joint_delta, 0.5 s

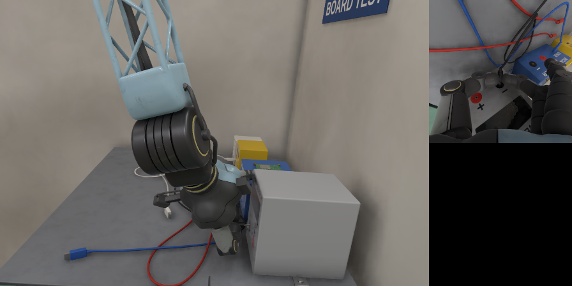R joints 30 65 -6 96 -73 -38 0, 780 -308 45, 63 22 -74, 44 68 59, 3, tips 0 -14 158, 30 95 176, 0 12 161, -30 107 171. Torso joints 683. Camera 413 -744 378, 55 79 -29, 83 -55 7

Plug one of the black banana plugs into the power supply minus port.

R501499499497495500506497t500513492i500500500m500481489r500501500
